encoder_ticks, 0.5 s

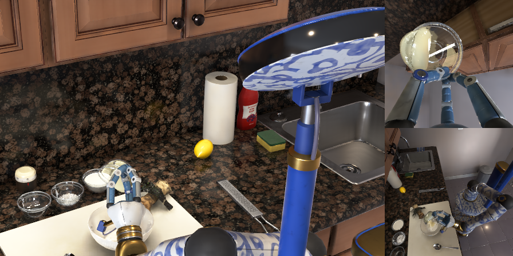R joints 74 -58 124 122 91 -81 -36, 442 262 263, 76 -28 59, -40 51 76, 4, tips 0 -8 144, -9 8 142, -11 -2 146. Torso joints 519. Camera -767 849 1100, 74 -48 -47, -53 -85 3
2891,1392,3457,3432,3078,1122,1644,4,0,-8,144,-9,8,142,-11,-2,146,519

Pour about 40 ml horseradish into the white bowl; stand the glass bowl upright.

2908,1371,3496,3431,3115,1161,1663,26,-4,5,137,-24,-14,122,29,-3,117,519
